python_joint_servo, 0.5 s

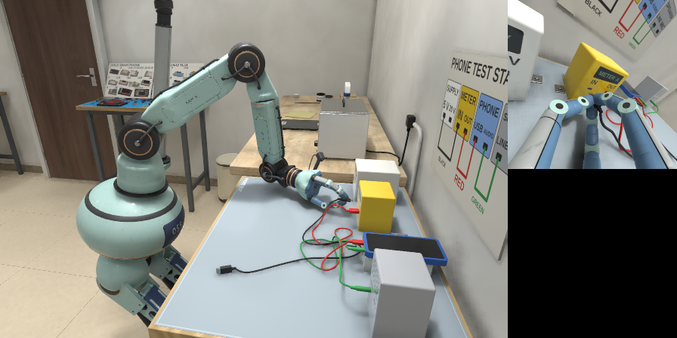R joints -18 42 121 48 -82 80, 559 8 50, 87 -49 -9, -48 -87 3, 0, tips 0 -5 146, 8 4 146, -9 4 146. Torso joints 214. Base. Camera 510 -870 489, -21 90 -38, 97 22 -2
arm.servo_j([-0.318, 0.728, 2.114, 0.835, -1.428, 1.405])
arm.gripper.move(0.000)
arm.move_thumb(0.000, -0.005, 0.146)
arm.move_index(0.008, 0.004, 0.146)
arm.move_middle(-0.009, 0.004, 0.146)
torso.move(0.214)
base.move(0.000, 0.000, 0.000)

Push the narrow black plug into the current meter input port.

arm.servo_j([-0.301, 0.753, 2.090, 0.798, -1.460, 1.428])
arm.move_thumb(0.000, 0.002, 0.141)
arm.move_index(-0.011, -0.002, 0.133)
arm.move_middle(0.010, -0.002, 0.136)
